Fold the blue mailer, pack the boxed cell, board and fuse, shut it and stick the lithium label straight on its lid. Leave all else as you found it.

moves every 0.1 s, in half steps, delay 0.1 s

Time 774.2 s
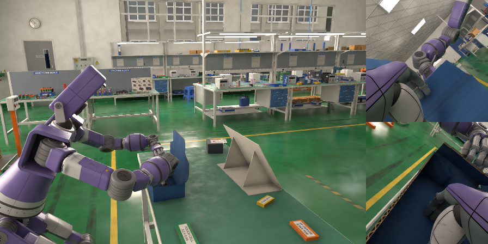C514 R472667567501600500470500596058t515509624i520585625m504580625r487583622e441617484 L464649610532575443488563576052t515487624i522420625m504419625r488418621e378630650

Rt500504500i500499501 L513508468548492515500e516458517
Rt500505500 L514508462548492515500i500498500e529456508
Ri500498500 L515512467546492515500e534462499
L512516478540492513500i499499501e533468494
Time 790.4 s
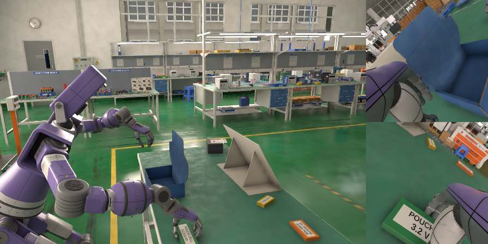C514 R501667480500600501596500529056t515510625i521581626m504581625r487581622e414603437 L444623619519598504406517531025t515474624i521433625m504433625r487433622e356605668

Rt501515498i500491499m500496499
Rt501515498i500490499m500494499r500497499
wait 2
R498488499
R498470499
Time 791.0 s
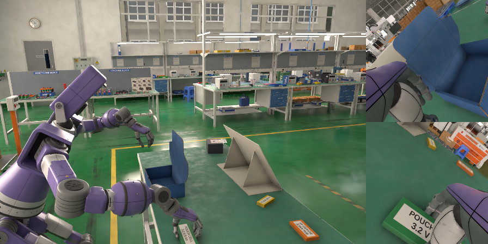C514 R501668480500600501596500529053t516512624i521581625m504580625r487580621e414603437 L444623619519598504406517531025t515474624i521433625m504433625r487433622e356605668

R502442499
R498428506
R486442542
R474462578e512492508
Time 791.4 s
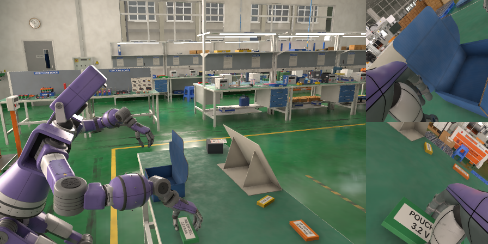C514 R501657480499600501596501529053t516512624i521580625m504580625r487580621e413600436 L444623619519598504406517531025t515474624i521433625m504433625r487433622e356605668

R468474595t499515498
R467474599
R467474597500498500500
R468472595
